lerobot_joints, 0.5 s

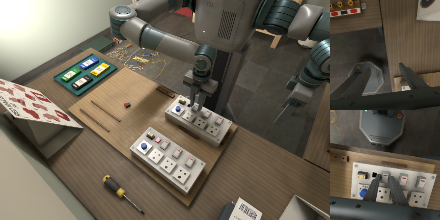R joints 94 3 -98 107 -88 82 -77, 459 105 87, 0 0 -100, 0 100 0, 30. L joints 130 85 -120 138 99 -94 -37, 363 417 167, 0 0 -100, 100 0 0, 90. Torso joints 704. Base. Camera 950 320 727, -48 -39 -79, -60 80 -3
{"right_j1.pos": 94.1, "right_j2.pos": 2.9, "right_j3.pos": -97.6, "right_j4.pos": 106.5, "right_j5.pos": -88.4, "right_j6.pos": 81.7, "right_j7.pos": -76.8, "right_grip.pos": 24, "left_j1.pos": 129.6, "left_j2.pos": 84.8, "left_j3.pos": -119.7, "left_j4.pos": 138.5, "left_j5.pos": 99.4, "left_j6.pos": -94.0, "left_j7.pos": -36.8, "left_grip.pos": 70, "t1.pos": 703.7, "forward.pos": 0.0, "left.pos": 0.0, "turn_left.pos": 0.0}

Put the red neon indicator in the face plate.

{"right_j1.pos": 93.1, "right_j2.pos": 18.5, "right_j3.pos": -94.2, "right_j4.pos": 103.0, "right_j5.pos": -77.4, "right_j6.pos": 83.5, "right_j7.pos": -90.9, "right_grip.pos": 24, "left_j1.pos": 129.5, "left_j2.pos": 84.8, "left_j3.pos": -119.7, "left_j4.pos": 138.5, "left_j5.pos": 99.3, "left_j6.pos": -93.9, "left_j7.pos": -36.8, "left_grip.pos": 70, "t1.pos": 703.8, "forward.pos": 0.1, "left.pos": -0.2, "turn_left.pos": 0.0}
